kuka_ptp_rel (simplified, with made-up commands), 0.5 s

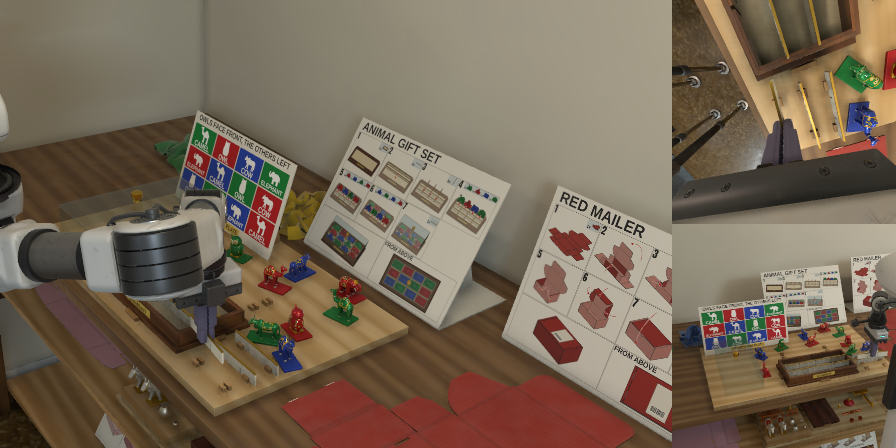R joints 78 109 -97 137 -82 72 -26, 562 -60 89, 1 0 -100, 99 -12 1, 2. Torso joints 607. Base. Camera -77 -1132 913, 58 68 -44, 78 -62 5

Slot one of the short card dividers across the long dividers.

PTP_REL {A1 -23.24, A2 -1.69, A3 0.08, A4 -5.50, A5 1.49, A6 2.85, A7 53.91}
GRIP(0.0)
SET_torso({t1 -0.8})
